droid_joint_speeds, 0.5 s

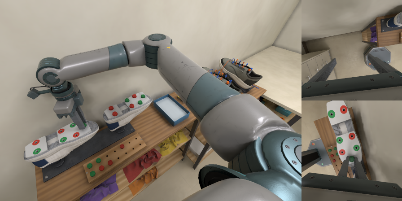R joints 92 15 -93 96 92 -87 15, 580 10 179, 0 0 -100, 91 -41 0, 20. L joints 136 86 -120 115 100 -103 30, 427 533 296, 0 0 -100, 0 -100 0, 128. Torso joints 735. Base. Head -33 44. Camera 123 -43 657, 60 -40 -69, -55 -83 0

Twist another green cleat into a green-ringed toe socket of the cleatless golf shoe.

[0.02, 0.00, -0.04, 0.00, 0.02, 0.03, 1.96, 1.00, 0.00, 0.00, 0.00, 0.00, 0.00, 0.00, 0.00, 0.00, -0.001, 0.000, 0.000, 0.000, 0.00, 0.00]
